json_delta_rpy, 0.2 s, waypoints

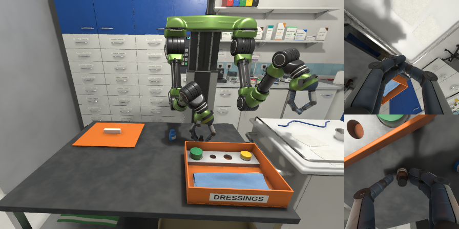R 559 -79 919, 0 0 -100, -34 -94 0, 34, tips 0 -26 145, 12 25 146, -12 25 147. L 587 311 1083, 22 4 -98, 75 64 19, 0, tips 0 0 140, 12 0 144, -12 4 142. Base. Camera 1203 -208 1318, -92 -2 -39, -3 100 1

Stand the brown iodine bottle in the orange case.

{"right": {"position": {"x": -0.1, "y": 0.1, "z": -0.2}, "grip": 0.23, "thumb": {"thumb_x": 0.0, "thumb_y": 4.0, "thumb_z": 0.0}, "index": {"index_x": 0.0, "index_y": -3.0, "index_z": 0.0}, "middle": {"middle_x": 0.0, "middle_y": -5.0, "middle_z": 0.0}}, "left": {"position": {"x": 0.0, "y": -0.1, "z": 0.0}, "thumb": {"thumb_x": 0.0, "thumb_y": 7.3, "thumb_z": 2.7}, "index": {"index_x": 0.0, "index_y": -8.0, "index_z": 3.2}, "middle": {"middle_x": 0.0, "middle_y": -10.5, "middle_z": 4.5}}}
